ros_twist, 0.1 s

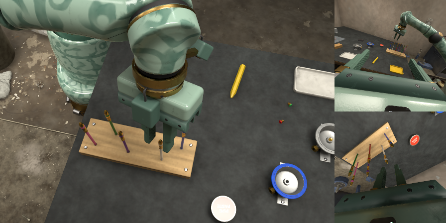R 733 -157 172, 26 -23 -94, 91 38 16, 24. L 455 259 240, 67 -74 -10, -74 -67 6, 110. Camera 861 -238 627, -32 24 -92, 60 80 0

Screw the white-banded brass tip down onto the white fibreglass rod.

right_twist: {linear: {x: -0.001, y: 0.000, z: 0.000}, angular: {x: 0.00, y: 0.00, z: 0.00}}
right_gripper: {position: 0.024}
left_twist: {linear: {x: -0.001, y: 0.000, z: 0.000}, angular: {x: 0.00, y: 0.00, z: 0.00}}
left_gripper: {position: 0.110}
